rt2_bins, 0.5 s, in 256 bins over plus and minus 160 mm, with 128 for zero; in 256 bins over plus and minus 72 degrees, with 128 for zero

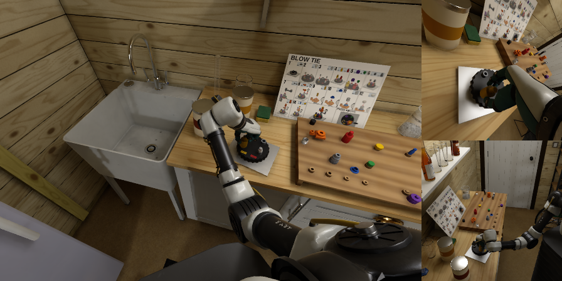R 488 -339 989, 0 0 -100, 8 -100 0, 28, tips 16 25 124, 24 67 125, 5 68 126, -10 41 56, -22 42 51. Base. Head -21 48. Camera 67 -31 1548, 62 -24 -75, -36 -93 0

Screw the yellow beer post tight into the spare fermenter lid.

0 128 128 128 128 128 223 156 128 127 128 128 131 128 129 130 128 128 127 134 128 126 132 128 128 128 128 128
